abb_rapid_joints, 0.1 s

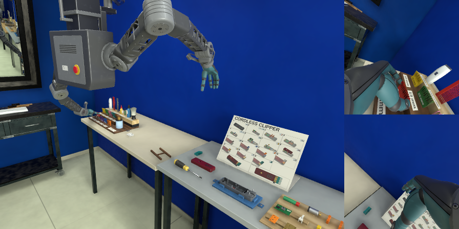R joints 38 126 -49 124 106 -34 8, 392 -509 1340, 0 0 -100, 100 0 0, 96, tips 15 -12 123, 21 106 124, 4 106 125, -13 107 122. L joints -1 39 -6 45 38 15 95, 487 660 933, 90 -23 -38, -19 -97 14, 28, tips 15 -18 124, 15 -76 126, 6 -45 62, -11 -43 56. Torso joints 617. Base. Camera -643 -1016 1534, 78 55 -30, 59 -81 3
T_ROB_R: MoveAbsJ [37.9,126.1,-49.0,123.8,106.2,-34.4,8.1], vmax, fine, tool0;
T_ROB_R: g_MoveTo 96.0;
T_ROB_R: Set_thumb [15.0,-12.1,123.1];
T_ROB_R: Set_index [21.1,105.7,124.2];
T_ROB_R: Set_middle [4.0,106.3,125.3];
T_ROB_R: Set_ring [-12.5,106.7,121.6];
T_ROB_L: MoveAbsJ [-1.4,39.1,-5.6,45.4,38.3,15.0,94.5], vmax, fine, tool0;
T_ROB_L: g_MoveTo 27.9;
T_ROB_L: Set_thumb [14.6,-17.5,124.2];
T_ROB_L: Set_index [15.2,-75.8,125.5];
T_ROB_L: Set_middle [6.5,-45.2,62.4];
T_ROB_L: Set_ring [-10.7,-42.9,56.1];
Set_torso [616.7];
Set_base [0.0,0.0,0.0];

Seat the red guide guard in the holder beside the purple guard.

T_ROB_R: Set_thumb [14.9,-12.0,123.1];
T_ROB_L: MoveAbsJ [0.3,39.0,-7.5,42.8,37.8,16.5,95.6], vmax, fine, tool0;
T_ROB_L: g_MoveTo 12.7;
T_ROB_L: Set_thumb [15.5,-27.6,123.0];
T_ROB_L: Set_index [16.1,-65.7,123.8];
T_ROB_L: Set_middle [6.5,-44.3,62.9];
T_ROB_L: Set_ring [-10.2,-42.5,56.0];
Set_base [0.0,-0.1,0.0];
